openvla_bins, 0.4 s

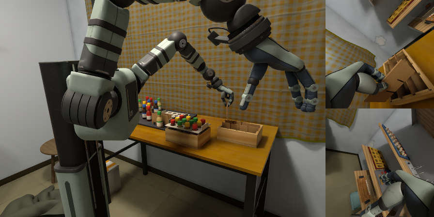R 197 -7 343, 4 96 27, 99 -1 -11, 81, tips 13 -10 103, 18 89 104, 3 90 105, -11 90 102. L 367 -22 1082, 10 96 26, -96 3 27, 0, tips 13 -32 105, 21 -43 105, 6 -44 106, -8 -36 47. Base. Camera 472, -4 -96 -27

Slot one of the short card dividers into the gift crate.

128 128 128 128 128 128 255 128 128 128 128 128 128 128 128 128 128 128 128 185 126 83 132 176 139 1 128 128 128 128 128 128 128 128 128 128 128 128 128 128 128
